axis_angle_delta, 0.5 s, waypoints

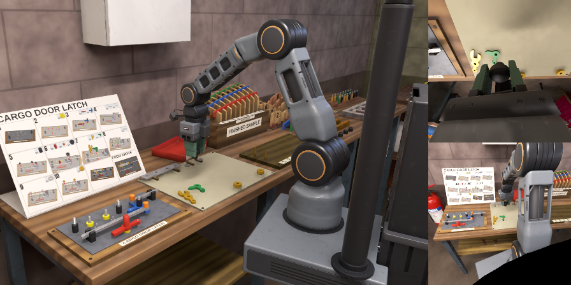R 472 -106 120, 0 -1 -100, -11 -99 1, 34. Base. Camera -83 941 562, 40 -86 -33, -90 -43 3

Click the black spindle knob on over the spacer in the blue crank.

position: 3.3 18.9 -0.2; rotation: 0.01 -0.01 -1.00 7.2; gripper: 0.0
base: 0.0 0.0 0.0
